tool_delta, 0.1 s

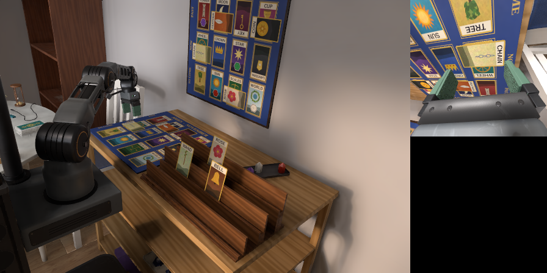R -330 552 1371, 11 98 -13, -65 17 74, 94. Base. Camera 635, 3 44 90, 100 -6 0

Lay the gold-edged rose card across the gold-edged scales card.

R500492496500500501466 B500500500
